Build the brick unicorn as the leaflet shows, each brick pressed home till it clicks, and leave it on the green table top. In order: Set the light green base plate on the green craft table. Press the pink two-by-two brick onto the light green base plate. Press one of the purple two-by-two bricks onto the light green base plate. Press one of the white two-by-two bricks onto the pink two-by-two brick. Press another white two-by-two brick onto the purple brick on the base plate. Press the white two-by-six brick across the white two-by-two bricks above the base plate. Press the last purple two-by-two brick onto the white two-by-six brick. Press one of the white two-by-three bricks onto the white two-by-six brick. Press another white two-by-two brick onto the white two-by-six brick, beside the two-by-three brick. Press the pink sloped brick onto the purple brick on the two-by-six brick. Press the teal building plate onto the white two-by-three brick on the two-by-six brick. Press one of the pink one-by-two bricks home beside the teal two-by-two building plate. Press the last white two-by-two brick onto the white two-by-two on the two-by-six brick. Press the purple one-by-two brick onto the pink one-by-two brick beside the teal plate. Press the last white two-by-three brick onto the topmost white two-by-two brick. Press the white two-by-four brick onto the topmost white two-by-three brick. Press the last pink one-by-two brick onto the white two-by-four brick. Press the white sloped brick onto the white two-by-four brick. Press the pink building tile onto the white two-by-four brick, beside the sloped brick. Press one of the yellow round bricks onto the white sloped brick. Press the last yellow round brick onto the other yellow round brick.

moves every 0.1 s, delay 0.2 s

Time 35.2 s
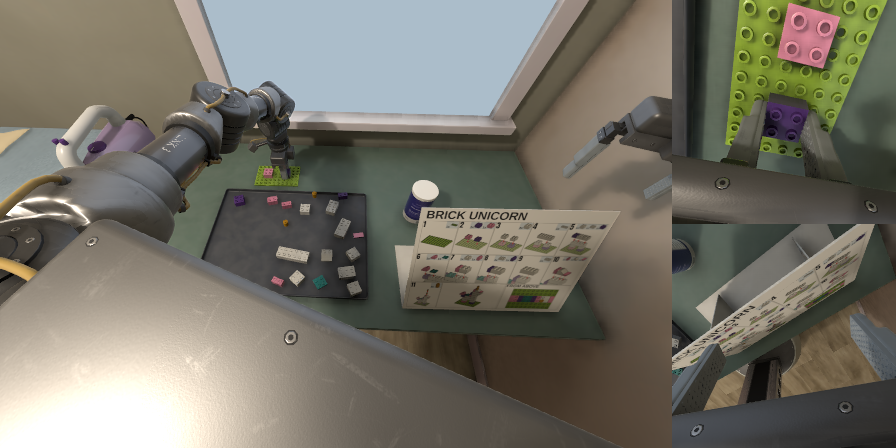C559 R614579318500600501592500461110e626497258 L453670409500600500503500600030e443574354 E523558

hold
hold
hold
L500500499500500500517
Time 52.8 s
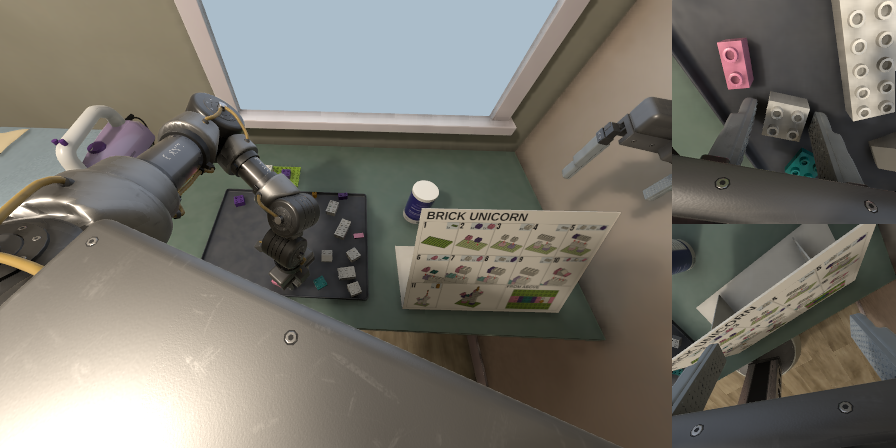C559 R614580318500600500592500461110e626497257 L472671307500600500565500576047e438578352 E523558

L500500500500500500480
hold
hold
hold
hold
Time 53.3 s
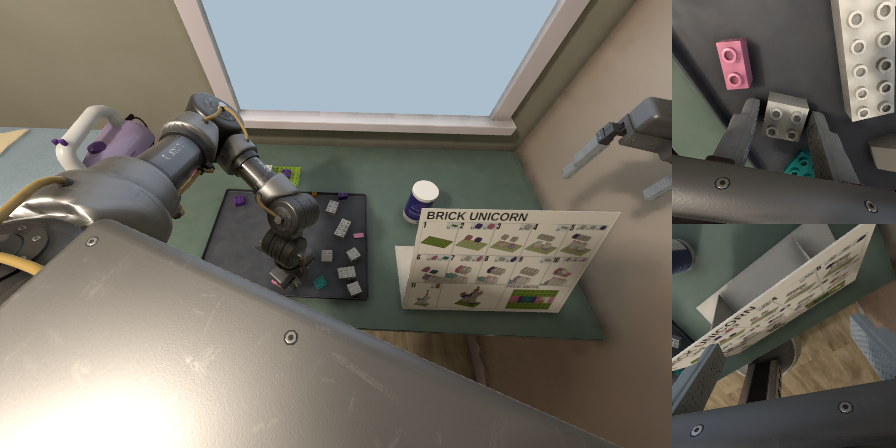C559 R614580318500600500592500461110e626497258 L472671308500600500565500576035e438578352 E523558

L500500500500500500494
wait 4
L500492500
L499483502
L498471511500498500500
L495465524500495500500
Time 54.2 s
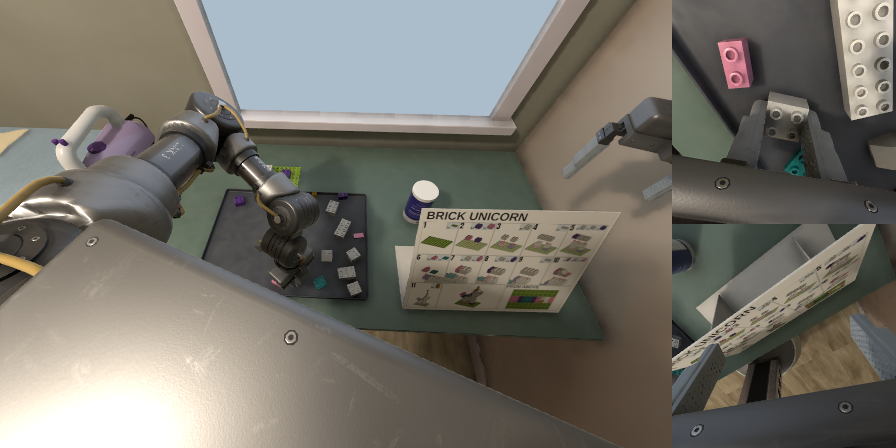C559 R614580318500600500592500461110e626497257 L472669308500600500565500576030e438578353 E523558

L492469545500491500500
L488480562499488500500e444462499
L486489572499486500500e445471494
L485491576500485500500e457478492
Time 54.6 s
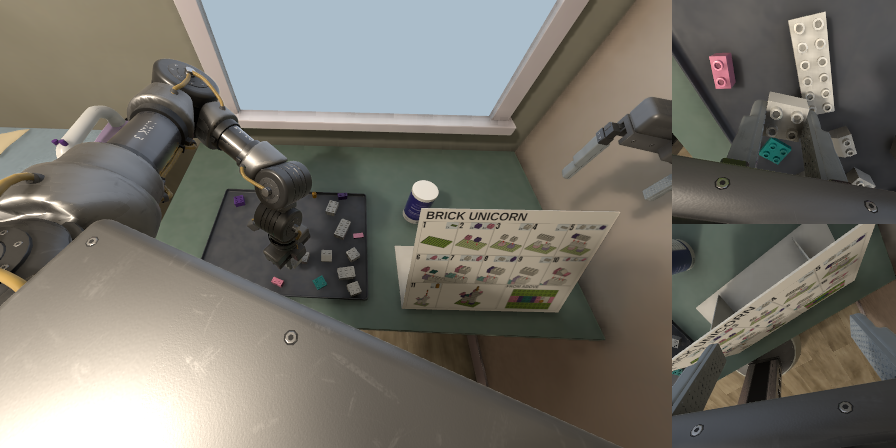C559 R613580318500600500592500461110e626497258 L470658320500600500559500581030e431565355 E523558

L486492576501485500500e469483493
L486492576501485500500e481486495
L486492575501485500500e489489497
L486492575501485500500e498492499
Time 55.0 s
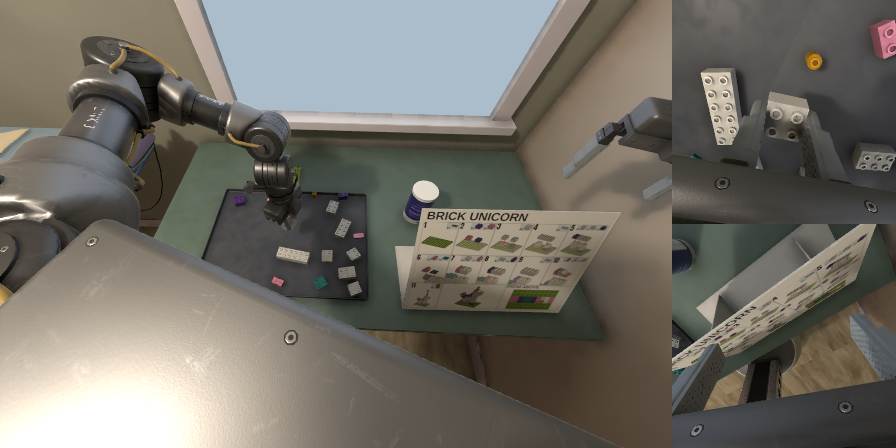C559 R614580318500600500592500461110e626497258 L465655349500600499541501591030e414556353 E523558

L485492575501485500500e508493503
L486492576501485500500
L486493574501485500500
L487495572501486500500
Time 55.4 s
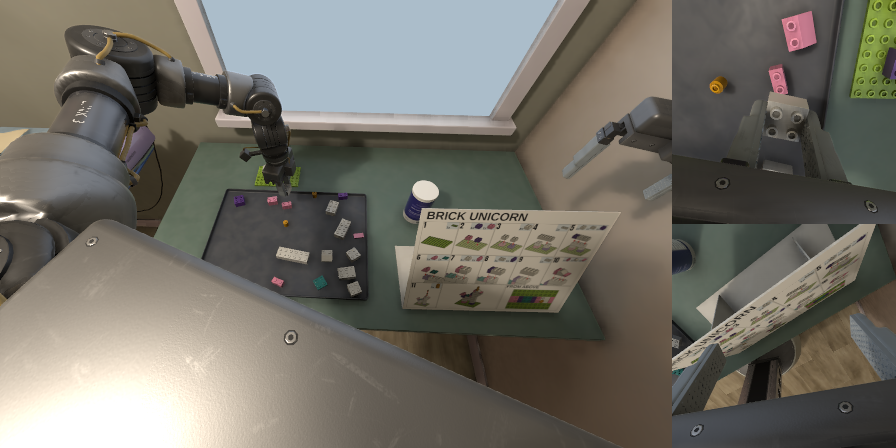C559 R614580318500600500592500461110e626497257 L459651378500600499522501597030e412552352 E523558

L489506561501489501500
L492518546501492501500
L496524526
L499522511
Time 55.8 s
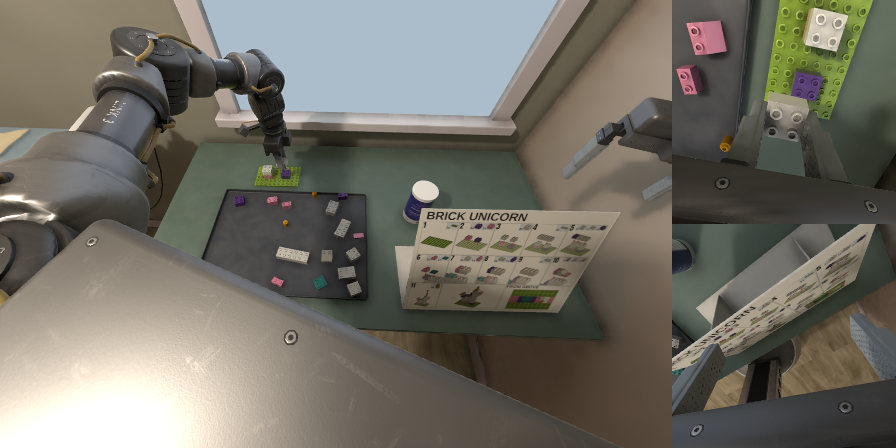C559 R614580318500600500592500461110e626497258 L454650402501600499507500600030e424554356 E523558

L500514501
L500506498500500500500
hold
hold
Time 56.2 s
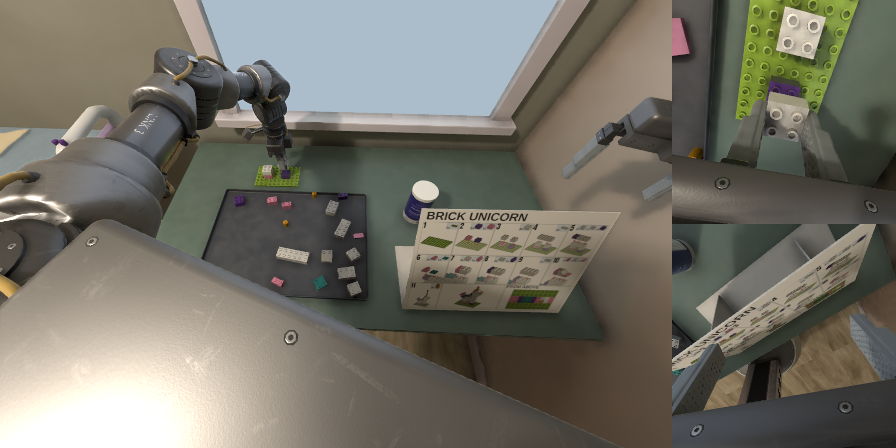C559 R614580318500600500592500461110e626497257 L453658409500600500503500600030e434561356 E523558

hold
L501506499
L502512498
L501516498
L501515499
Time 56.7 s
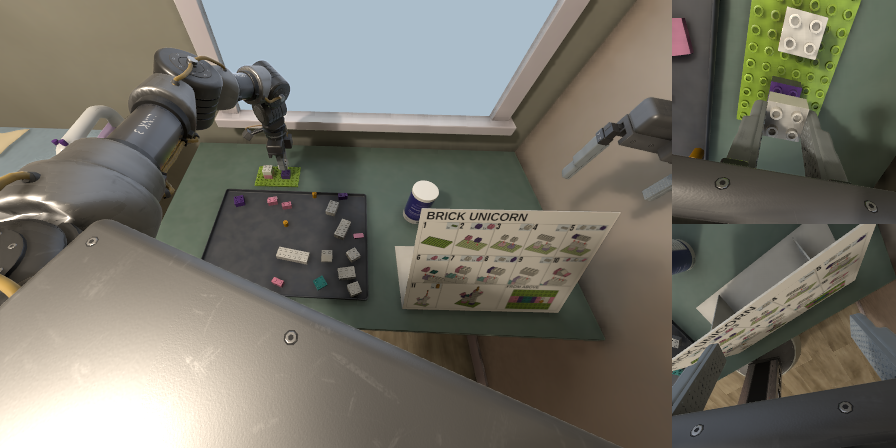C559 R614580318500600500592500461110e626497258 L453659408500600500503500600030e434562356 E523558

L500511500
L500507500
L500505500
L500506500
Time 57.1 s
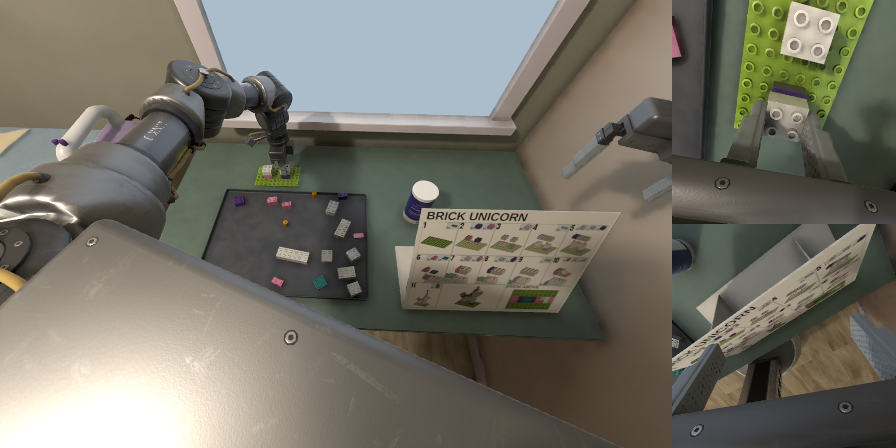C559 R614580318500600500592500461110e626497257 L454665408500600500503500600030e437566355 E523558

L500508500
L500510500
hold
hold
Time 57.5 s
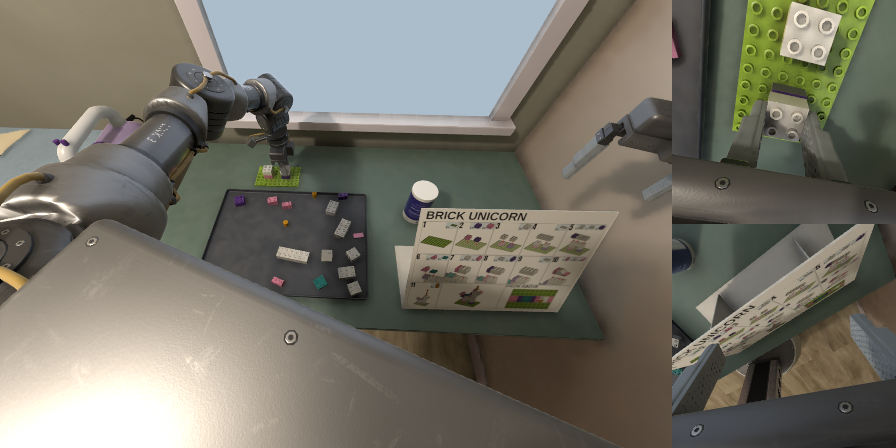C559 R614580318500600501592500461110e626497258 L454665409500600501503499600030e437567356 E523558

L500507500
L500505500
L500504500
hold
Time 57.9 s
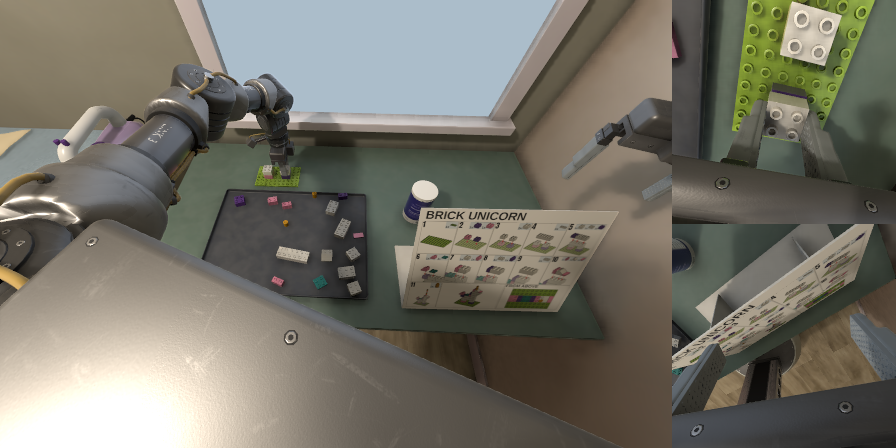C559 R613580318500600501592501461110e626498259 L454665409500600501503499600030e437567356 E523558

hold
L500500500
L500496500500501500500
hold
hold
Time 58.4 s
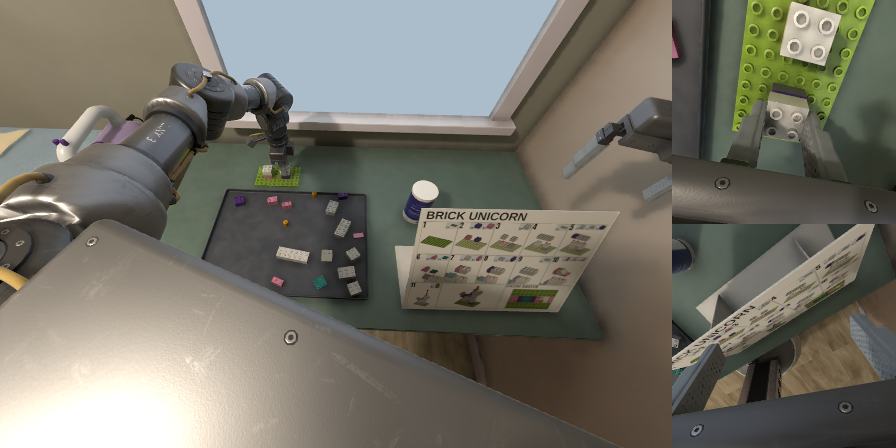C559 R614580318500600500592500461110e626497258 L454665408500600500503500600030e437567356 E523558

L499500500
L500503500
L500504500
L500505500
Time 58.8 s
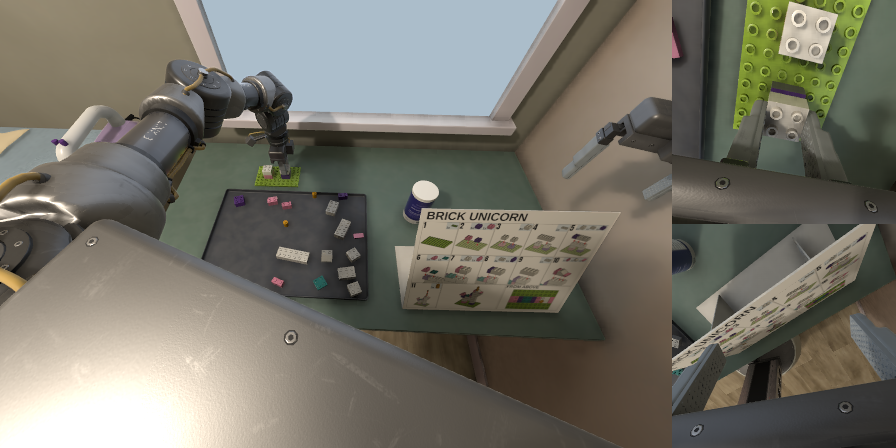C559 R614580318500600500592500461110e626497258 L454664408500600500504500600030e436566356 E523558

L500504500
L500505500
L500507500
L500509500
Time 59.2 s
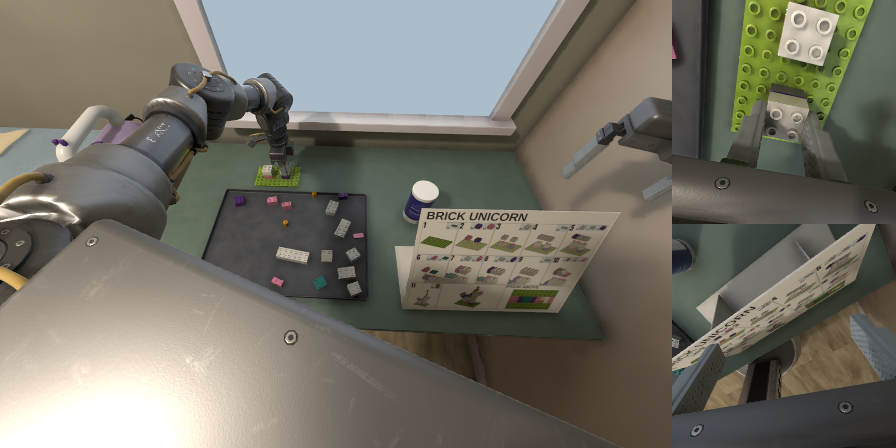C559 R614580318500600500592500461110e626497258 L454665408500600500504500600030e437567355 E523558

hold
hold
L500504500
L500501500
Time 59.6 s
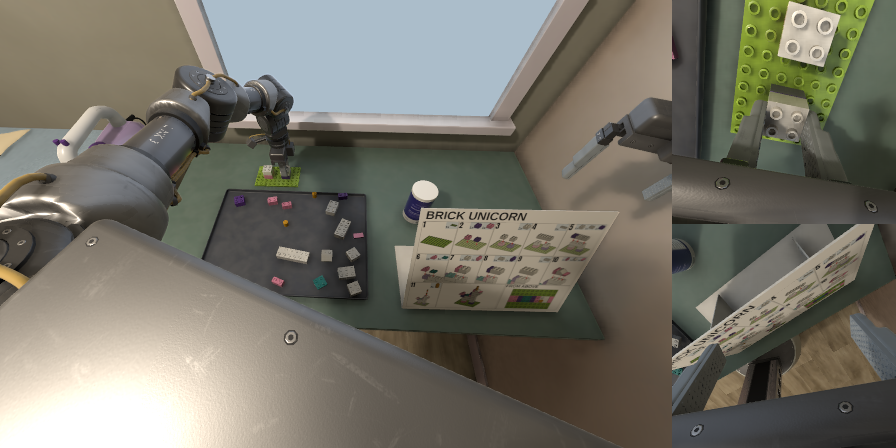C559 R614580318500600501592500461110e626497258 L453666409500600501504499600030e438568356 E523558

hold
hold
hold
L500501500500500500517
